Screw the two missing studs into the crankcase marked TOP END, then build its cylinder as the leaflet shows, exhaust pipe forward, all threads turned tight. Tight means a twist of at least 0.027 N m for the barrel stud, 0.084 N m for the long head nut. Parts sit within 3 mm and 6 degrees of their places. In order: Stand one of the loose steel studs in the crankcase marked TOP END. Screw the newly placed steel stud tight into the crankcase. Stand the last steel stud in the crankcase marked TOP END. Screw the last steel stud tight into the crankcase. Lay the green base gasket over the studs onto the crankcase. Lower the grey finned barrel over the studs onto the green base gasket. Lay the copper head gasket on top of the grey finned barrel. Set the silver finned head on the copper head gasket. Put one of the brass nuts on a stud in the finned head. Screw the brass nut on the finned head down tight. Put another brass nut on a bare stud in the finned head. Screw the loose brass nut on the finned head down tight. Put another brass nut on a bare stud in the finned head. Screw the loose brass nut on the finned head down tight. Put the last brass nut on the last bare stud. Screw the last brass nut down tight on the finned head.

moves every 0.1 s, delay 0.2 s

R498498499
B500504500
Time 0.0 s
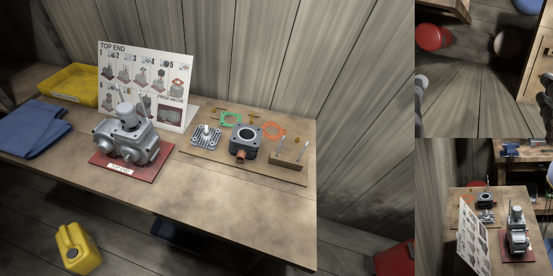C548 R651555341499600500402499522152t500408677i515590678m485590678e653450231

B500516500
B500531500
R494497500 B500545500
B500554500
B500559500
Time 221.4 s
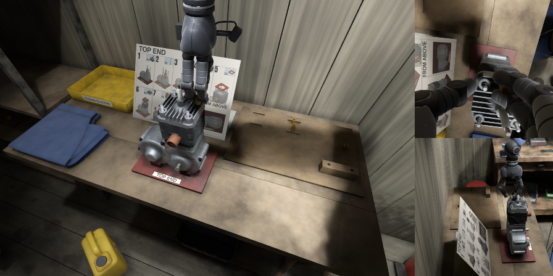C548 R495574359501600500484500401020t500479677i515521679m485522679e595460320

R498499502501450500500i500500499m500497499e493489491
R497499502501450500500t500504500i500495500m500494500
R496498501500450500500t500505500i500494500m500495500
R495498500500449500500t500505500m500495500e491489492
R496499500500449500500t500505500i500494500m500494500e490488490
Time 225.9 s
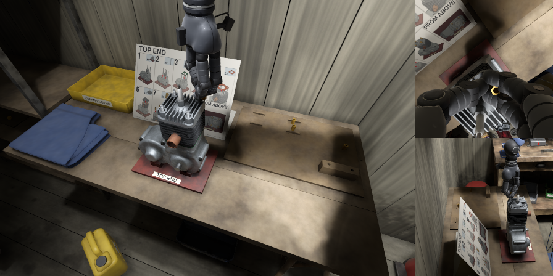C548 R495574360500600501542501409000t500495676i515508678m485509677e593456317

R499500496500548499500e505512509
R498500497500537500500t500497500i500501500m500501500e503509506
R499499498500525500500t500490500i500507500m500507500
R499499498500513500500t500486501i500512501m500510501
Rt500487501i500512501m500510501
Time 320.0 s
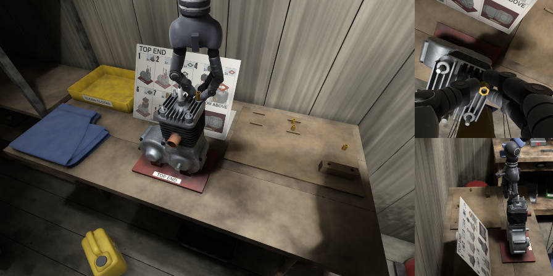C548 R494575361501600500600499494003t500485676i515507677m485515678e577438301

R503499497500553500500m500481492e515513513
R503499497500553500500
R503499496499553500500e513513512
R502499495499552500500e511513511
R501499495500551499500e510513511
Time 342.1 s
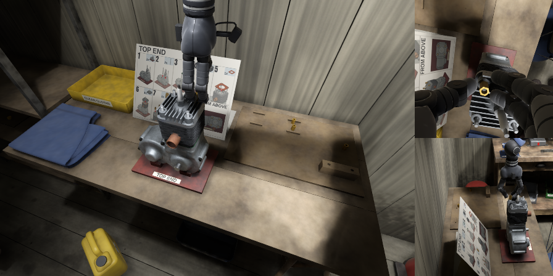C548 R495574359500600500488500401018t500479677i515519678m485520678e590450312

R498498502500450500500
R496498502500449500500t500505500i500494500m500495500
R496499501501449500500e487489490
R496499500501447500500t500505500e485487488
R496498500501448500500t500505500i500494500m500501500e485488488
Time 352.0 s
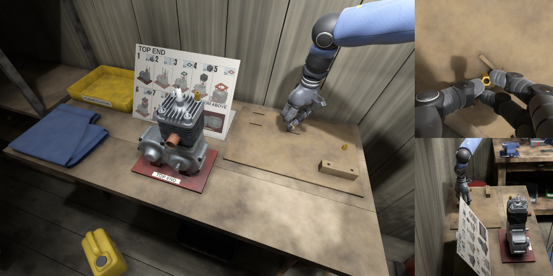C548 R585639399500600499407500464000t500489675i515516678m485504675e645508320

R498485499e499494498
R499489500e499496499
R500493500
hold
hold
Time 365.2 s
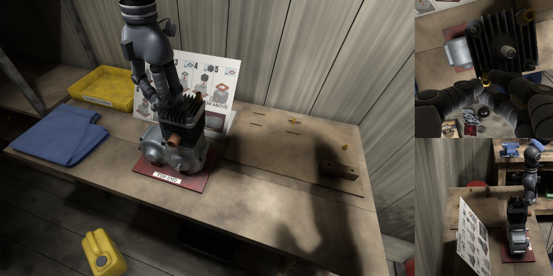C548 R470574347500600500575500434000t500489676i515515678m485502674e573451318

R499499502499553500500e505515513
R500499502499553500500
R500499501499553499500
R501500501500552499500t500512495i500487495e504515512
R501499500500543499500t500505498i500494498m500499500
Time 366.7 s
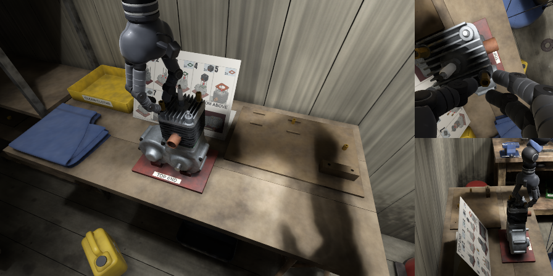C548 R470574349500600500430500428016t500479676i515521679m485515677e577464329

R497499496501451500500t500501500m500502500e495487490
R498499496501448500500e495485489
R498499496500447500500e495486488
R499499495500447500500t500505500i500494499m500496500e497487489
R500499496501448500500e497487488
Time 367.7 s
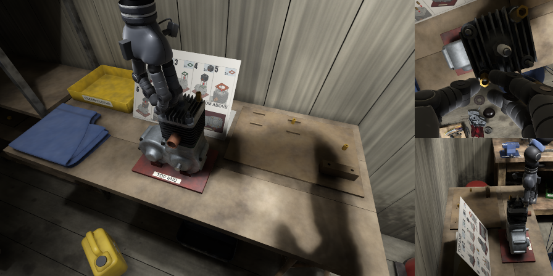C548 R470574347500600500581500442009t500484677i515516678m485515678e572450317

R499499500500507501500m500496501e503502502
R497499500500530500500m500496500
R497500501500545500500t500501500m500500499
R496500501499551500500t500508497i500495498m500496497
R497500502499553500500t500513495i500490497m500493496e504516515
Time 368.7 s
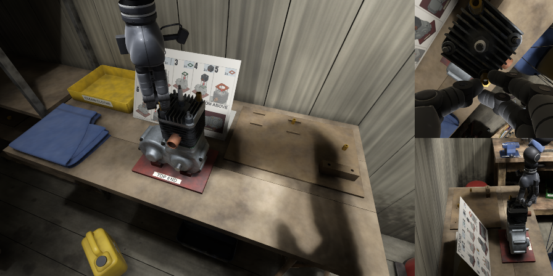C548 R469574348500600500518500402000t500488675i515514677m485502674e574457323

R500499502499549499500t500508497i500493498m500498500e504514511
R500499500500537499500t500502499i500498499m500499500
Rt500499500i500501500m500501500
R498500498500491500500t500498500i500502500m500503500
R497500497500468500500t500497500i500504500m500504500e497492494
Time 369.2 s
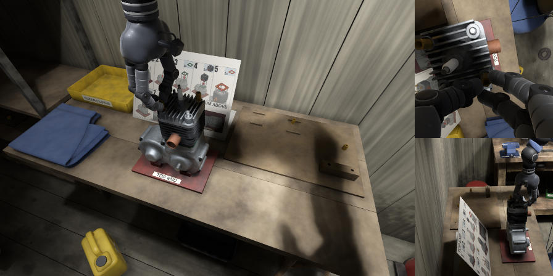C548 R470574349500600500436500423000t500488676i515515678m485502675e576464328

R497499496501455500500t500495500i500505500m500508501
R497498496501450500500t500494500i500505500m500512502
R498499496501447500500t500493500i500502500m500512502e496487489
R499499496500447500500t500499501m500506503e496486488
R499499496500447500500t500503501i500496500m500499502e497486488
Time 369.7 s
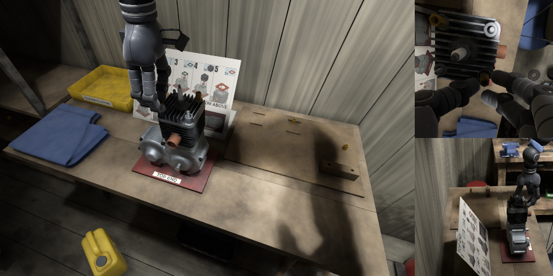C548 R469574348500600500484500401010t500482676i515520678m485509675e575459325

R500499496501448500500m500498501e498487488
R500499496501448501500t500505500i500496500m500495500e498487488
R501499497500448501500t500506500i500496500m500495500e498487487
R501499497500453500500t500506500i500496500m500495500
R500499498501465500500t500501500i500501500m500495500
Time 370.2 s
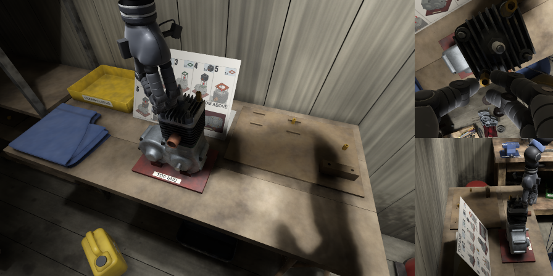C548 R470574347500600500571500430010t500483677i515517678m485513678e573452318

R499499499501484500500t500505498i500497499m500498499
R498499500500511500500t500509495i500493497m500495497
R498499501499534500500t500512494i500490496m500493496
R497499501499547500500t500510495i500492497m500495497e505514514
R497499501500551500500t500510495i500491496m500496498
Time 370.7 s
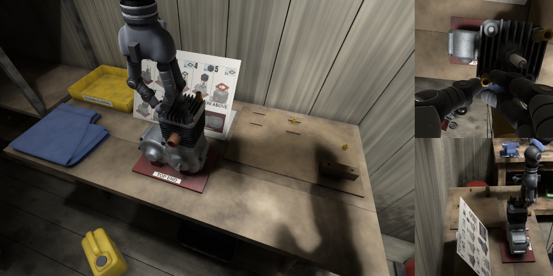C548 R470574347500600500594500466001t500487676i515516678m485507677e572448315

R498499502500553499500t500511495i500490497m500497499
R498499502499553500500t500512494i500489496m500497498e504515514
R499499502499553500500t500513494m500496498
R500499501500552499500i500488496
R500499501500553499500m500497499
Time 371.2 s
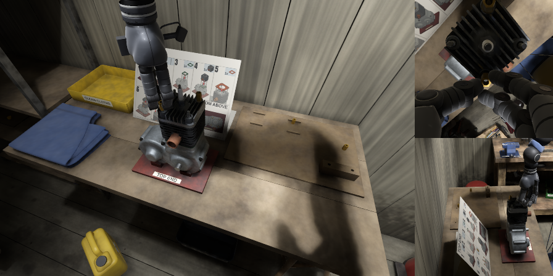C548 R469574348500600500532500405000t500489675i515515678m485502675e574456322

R500499501500554499500e504515512
R501499501499547500500t500507497i500494497m500498499
R500499500499534500500t500501500i500499500m500500499
R500499499500520499500t500499500i500501500m500501500
R498499499500509499500t500497500i500502500m500503500
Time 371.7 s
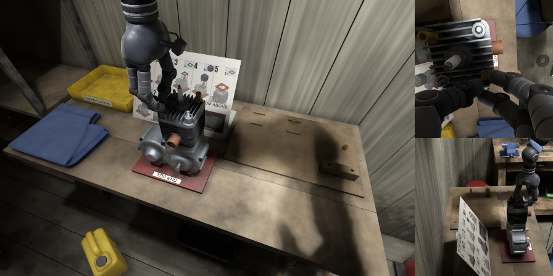C548 R470574349500600500444500417000t500488675i515515678m485502674e577463328

Rt500496499i500504499m500504500
R499500499500500500500t500495500i500506500m500511502
Rt500494500i500504500m500512502
R499499499t500495501i500501501m500511503
R498499498500489500500i500499500m500508502e499495497
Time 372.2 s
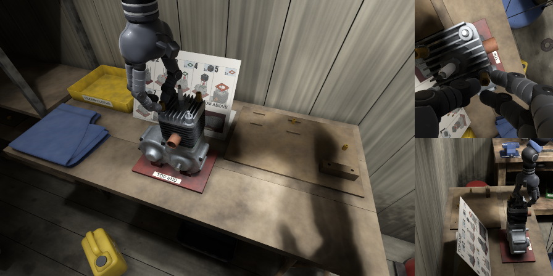C548 R470574350500600500429500429006t500484675i515519677m485506674e577465329

R497499498500473500500
R497499497501460500500i500499500m500503501
R497499496501452500500e496488490
R497499496501449500500e496486488
R498499496501447500500e496486488
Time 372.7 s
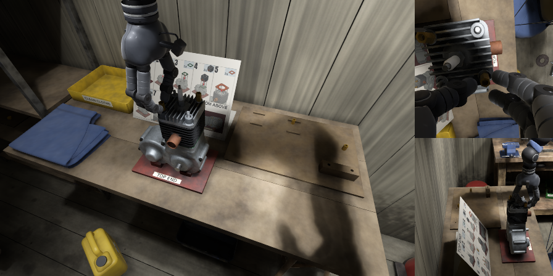C548 R470574349500600500456500410017t500479676i515520678m485518677e576462327

R499499496500448500500t500504500i500496500m500497500e497487489
R499498496500447500500i500495500m500496500e498487488
R500499496500447500500t500505500i500495500m500496500e498487488
R500499496501448501500t500504500i500495500m500496500e498487488
R501499497501448501500t500504500i500499500m500496500e498487487
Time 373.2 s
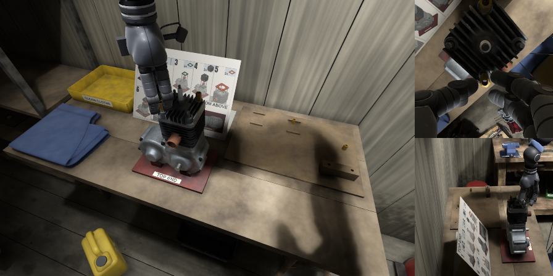C548 R470574347500600500547499412013t500482676i515517678m485517678e573454321

R501498497501457500500t500505500m500496500
R500499498500471500500t500499500m500495500
R499499499500496500500m500495500
R498499501500522500500m500495500
R497499501500540500500t500505498i500496498m500499499
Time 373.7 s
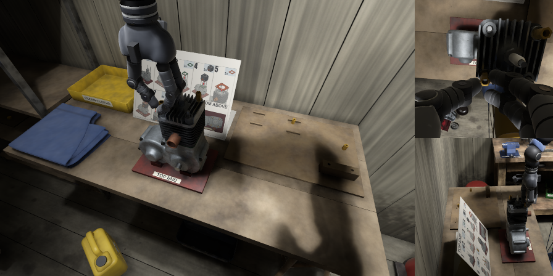C548 R470574346500600500596500472005t500486677i515516679m485511678e572448315

R496500501499549500500t500511496i500492497m500496497e503514514
R497500501499552500500t500517494i500488496m500493496
R497500502499553499500t500516493i500487495m500492496
R498500502500553499500t500515494e503516514
R499500501500552499500m500497499
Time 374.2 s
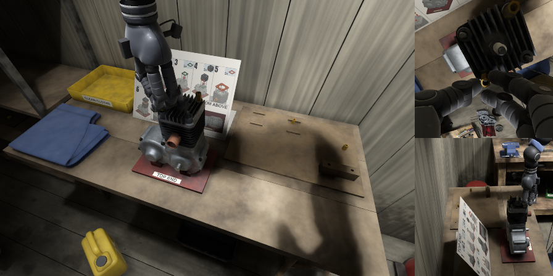C548 R470574347500600500559500419001t500487676i515515678m485505676e574453320

R499500501500552500500t500512494e504515513
R500499501499552500500i500487495
R501500501499551500500t500511495i500488496m500498499
R501500500500542499500t500505498i500495498m500499499e503512509
R500499500500529499500t500499500i500501500m500501500
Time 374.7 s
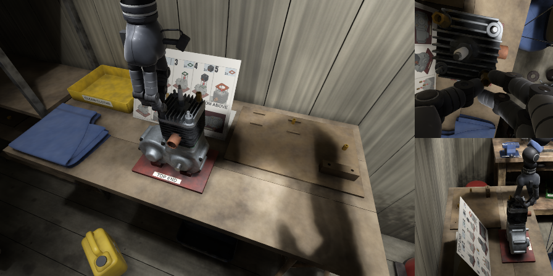C548 R470574349500600500469500405000t500489676i515515678m485502674e576461326

R498499498500504500500t500498500i500502500m500502500
R497500497500478500500t500497500i500503500m500503500
R497500497500459500500t500497500i500504500m500505501e496489492
R497499496501451500500t500494500i500505500m500511502
R497498496501448500500t500494500i500502500m500512503
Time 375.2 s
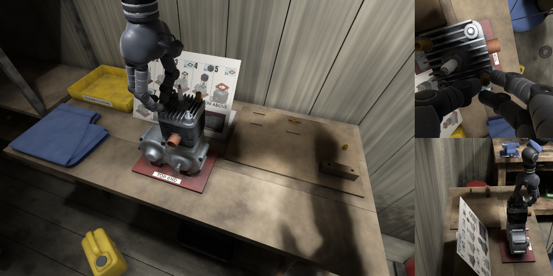C548 R470574349500600500444500417002t500486676i515517678m485503674e576464328

R499499496501448500500m500511502e496487489
R499499496500448500500t500504501i500495500m500500502e496486488
R499499496500447500500t500504500m500498501e497486488
R500499496501447500500t500504500i500495500m500497501e497487488
R501499496501447501500t500505500i500495500m500495500e498487487
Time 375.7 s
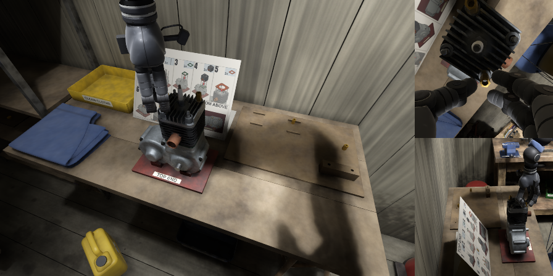C548 R470574348500600500531500405015t500480676i515520678m485516677e574456322

R501499497500448501500i500499500e498487487
R500499498500458500500t500499500m500495500
R500499498501472500500t500502499i500497499m500499500
R499499499500498500500t500507497i500492497m500496498
R498499500500524500500t500514494i500488495m500492496
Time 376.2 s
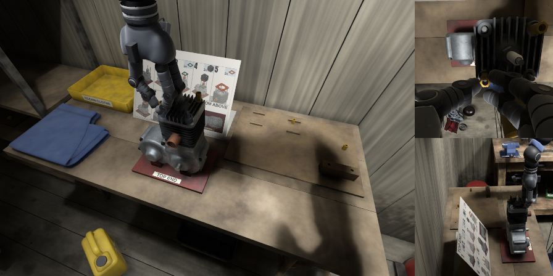C548 R470574347500600500594500465005t500485677i515516679m485510678e571449315

R497499501500542500500t500515493i500486494m500490495
R497499502500550500500i500487495m500493497e504514514
R497499502499552500500t500513494
R498499502499553500500
R499499502500552499500e503515513
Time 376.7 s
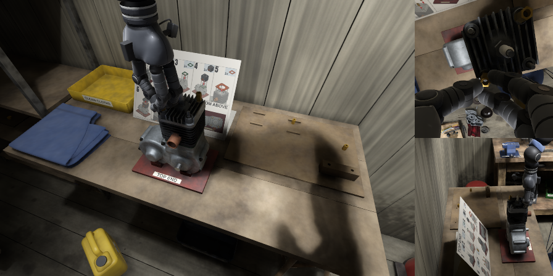C548 R470574347500600500572500430000t500488675i515514678m485502674e573452319

R499499502500552499500
R499499502500552499500e503514511
R500499502499552500500
R501499501499550500500t500511496i500488496e504513510
R501500501500541500500t500505498i500495498m500499499
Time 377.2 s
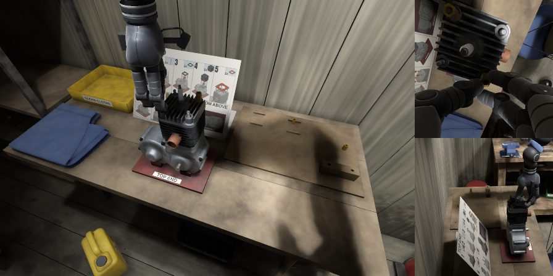C548 R470574349500600500485500401000t500488675i515514678m485502674e575460326

R500499500500528499500t500499500i500501500m500501500
R499499499500515499500t500498500i500502500m500502500
Rt500497500i500503500m500503501
R499500499500501500500t500496499i500504499m500505500
Rt500493500i500505500m500512502
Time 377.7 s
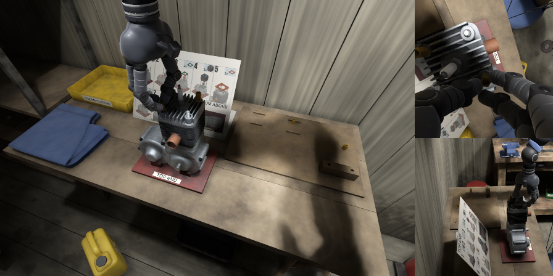C548 R470574350500600500430500429000t500487676i515516678m485503674e577465329

R499499499t500493501i500502500m500513503
R498499499500496500500t500496501m500511503
R497499498500482500500m500507502
R497499497501466500500e497491493
R497499496501455500500
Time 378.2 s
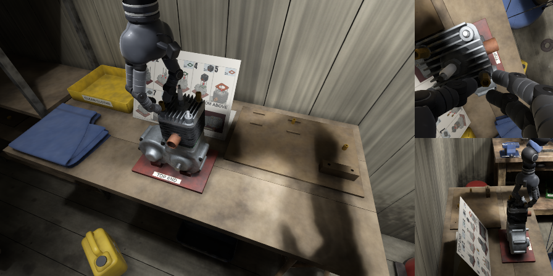C548 R470574350500600500431500428016t500479676i515520678m485516677e577465329

R497499496501449500500
R497499496500448500500m500501500e496487490
R499499496500448500500e496485488
R499498496501448500500t500504500i500495500m500495500e497485487
R500499496501448500500m500495500e498487488
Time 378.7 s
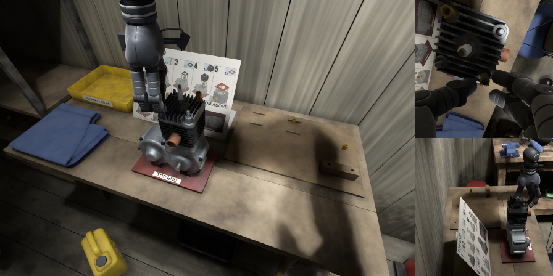C548 R469574348500600500502500400018t500479676i515520678m485519678e574459325

R500499496501448500500t500504500i500494500e498487488
R501499497500447500500t500504500i500494500m500495500e498487487
R501499497500451500500t500504500i500499499m500495500
R500499498500463500500t500504500i500500499m500495500
R499499498500482501500t500499500m500495500
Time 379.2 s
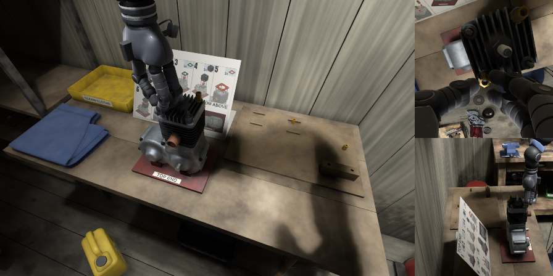C548 R470574347500600500582500443009t500483676i515516679m485514678e572451317

R498499500500509501500t500501499i500497499m500499499
R498499501500532500500t500506497i500492498m500496498e503508509
R497499501500546499500t500512495i500489496m500494496
R496499501499551499500t500513495i500489496m500493497
R497500502499552500500t500514494i500489496m500493497e504516514
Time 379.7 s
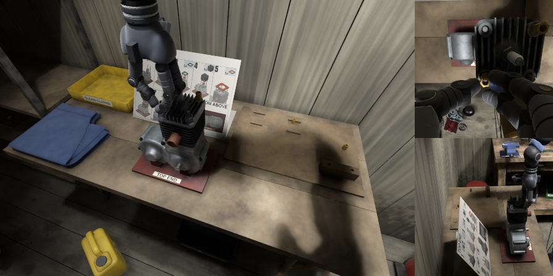C548 R470574347500600500588500453004t500485676i515515678m485509677e573450317

R498500502500552500500i500488495
R499499502500553499500i500487495
R499500502500553500500e504516514
R499500502500552500500
R500499501499552500500
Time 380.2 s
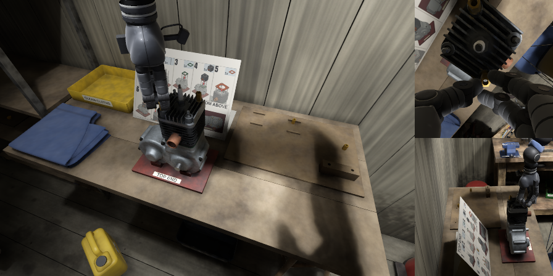C548 R469574348500600500515500401000t500488675i515514678m485502674e575458324

R500500501499547500500t500508497i500491497e504514511
R500500500500535499500t500502499i500498499m500499500
R499499499500518499500t500499500i500501500m500501500
R498500498500491500500t500498500i500502500m500503500
R497500497500468500500t500497500i500504500m500504500
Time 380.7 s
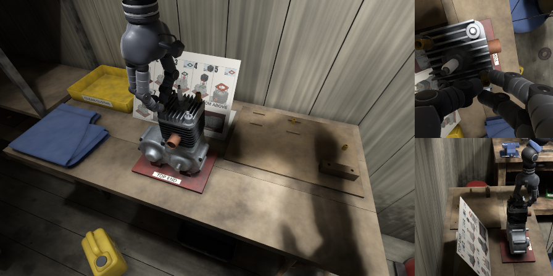C548 R470574349500600500437500423000t500487676i515515678m485502674e576464328

R497499497501454500500t500495500i500506500m500509501e495488491
R497499496501449500500t500493500i500504500m500512502
R497498495501448500500t500495500i500501500m500512503e496486488
R499499496500448500500t500499501m500506503e496486488
R500499497500448500500t500503501i500495500m500500502e497486488
